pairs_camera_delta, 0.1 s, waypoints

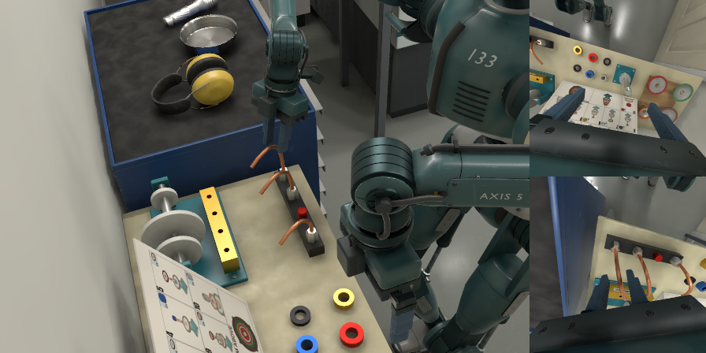R 22 -70 1265, -8 80 59, 71 46 -54, 30. L 137 144 764, 10 69 71, 33 65 -68, 110. Base. Camera 997, -10 -69 -71

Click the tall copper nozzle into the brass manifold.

R: position x=+4 y=+24 z=+25 rotation rx=+0.1 ry=+0.3 rz=-0.7 | L: position x=+0 y=+0 z=+0 | base forward=+0 left=+0 turn_left=+0.0
